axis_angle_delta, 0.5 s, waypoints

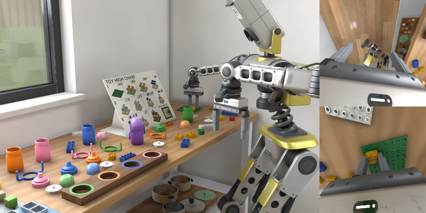R 185 -666 31, 0 0 -100, 82 -58 0, 31. L 310 291 172, 0 0 -100, 50 -87 0, 110. Base. Camera 744 1436 545, -16 -96 -23, -99 17 0

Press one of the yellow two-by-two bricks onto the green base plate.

right position: 0.2 0.0 0.0; rotation: -0.15 0.02 0.99 0.8; gripper: 0.0
left position: 0.0 0.0 0.0
base: 0.0 0.0 0.0
